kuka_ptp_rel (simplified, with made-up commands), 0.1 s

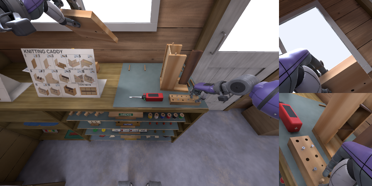R joints 77 74 -69 101 80 -40 -5, 503 -321 62, 0 0 -100, 87 50 0, 9, tips 15 29 125, 15 63 125, 6 44 74, -10 40 66. L joints 114 78 -68 133 35 -46 65, 531 202 434, 74 -20 -64, -62 17 -76, 12, tips 12 -33 125, 24 -59 124, 5 -60 125, -11 -43 56. Torso joints 441. Base. Head 1 49. Camera 161 1 501, 66 1 -75, 1 -100 0

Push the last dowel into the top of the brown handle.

R: PTP_REL {A1 0.01, A2 -0.15, A3 0.01, A4 -0.25, A5 0.09, A6 -0.01, A7 -0.18}
R: GRIP(9.0)
L: GRIP(0.0)
